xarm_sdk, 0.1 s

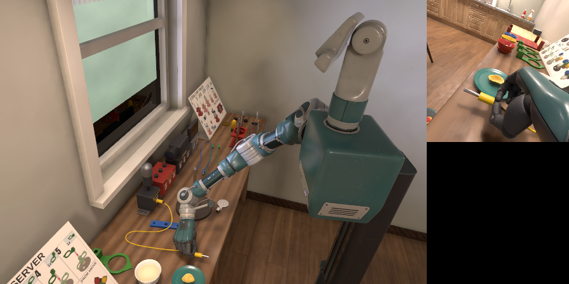R 405 -98 30, -28 33 -90, 20 94 28, 0, tips 18 36 107, 19 52 109, 6 44 67, -10 42 61, -22 41 55. Base. Camera 312 648 1006, 5 -85 -52, -99 -9 6
arm.set_servo_cartesian([404.9, -97.5, 30.3, 162.8, -19.1, 173.6])
arm.set_gripper_position(0)
arm.move_thumb(17.9, 35.6, 107.0)
arm.move_index(19.3, 51.9, 108.8)
arm.move_middle(6.3, 43.5, 67.4)
arm.move_ring(-9.7, 41.7, 60.5)
arm.move_little(-21.6, 40.7, 54.7)
base.move(0.0, 0.0, 0.0)

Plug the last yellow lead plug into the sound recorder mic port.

arm.set_servo_cartesian([406.9, -100.3, 74.2, 165.6, -18.1, 180.5])
arm.set_gripper_position(5)
arm.move_thumb(18.0, 38.9, 105.6)
arm.move_index(19.9, 48.2, 106.7)
arm.move_middle(6.2, 43.5, 67.1)
arm.move_ring(-9.8, 41.9, 60.5)
arm.move_little(-21.3, 40.7, 54.8)
base.move(0.1, 0.0, 0.0)
